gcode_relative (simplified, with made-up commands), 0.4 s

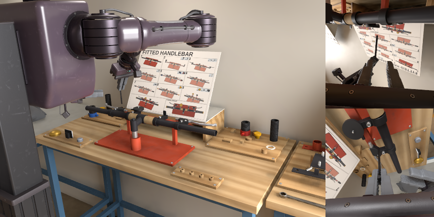R 457 72 227, 17 50 -85, -95 30 -1, 4. L 404 144 205, 74 -67 -9, 67 74 0, 26. Base. Camera -479 -784 545, 78 54 -32, 55 -83 -5

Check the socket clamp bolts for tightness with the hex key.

T1 G91 G1 X1.6 Y-44.9 Z-7.4 A-0.2 B0.1 C12.5 S0.4
T2 G91 G1 X-0.1 Y-0.3 Z0.1
